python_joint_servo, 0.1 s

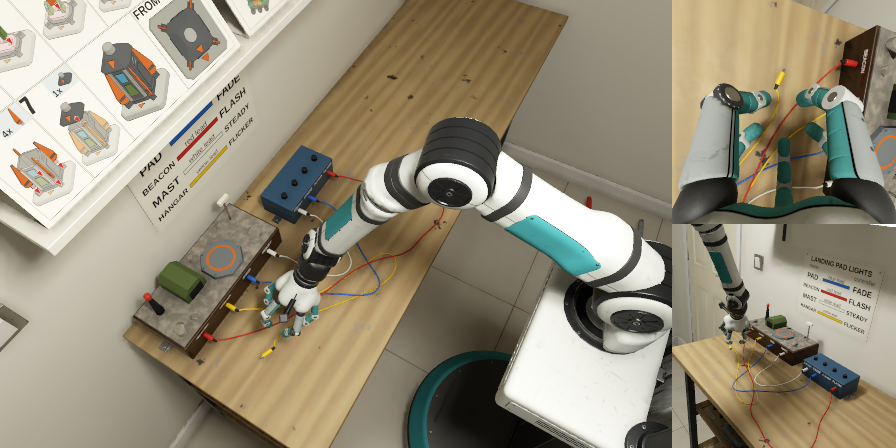R joints -12 53 100 74 23 -12, 631 219 104, 23 43 -87, 73 -67 -13, 59, tips 0 -38 147, 35 -12 147, 22 30 147, -22 31 147, -36 -12 146. Torso joints 872. Base. Camera 265 502 1190, 31 -44 -84, -85 -52 -4
arm.servo_j([-0.212, 0.929, 1.747, 1.290, 0.398, -0.215])
arm.gripper.move(0.059)
arm.move_thumb(0.000, -0.038, 0.147)
arm.move_index(0.035, -0.012, 0.147)
arm.move_middle(0.022, 0.030, 0.147)
arm.move_ring(-0.022, 0.031, 0.147)
arm.move_little(-0.036, -0.012, 0.146)
torso.move(0.872)
base.move(0.000, 0.000, 0.000)

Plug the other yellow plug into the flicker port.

arm.servo_j([-0.195, 0.985, 1.724, 1.438, 0.487, -0.428])
arm.gripper.move(0.060)
arm.move_index(0.036, -0.012, 0.147)
arm.move_ring(-0.022, 0.031, 0.146)
arm.move_little(-0.037, -0.012, 0.146)
